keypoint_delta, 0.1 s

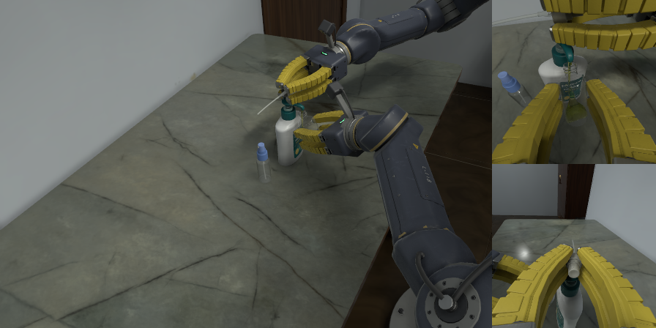R 29 463 751, -78 13 -61, -62 -1 79, 4. L 81 554 726, -51 46 73, 77 -13 62, 36. Camera 1410, -8 66 75, 99 12 0

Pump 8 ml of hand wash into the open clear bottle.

R500518500497503504503503497 L500500500475504480525496520
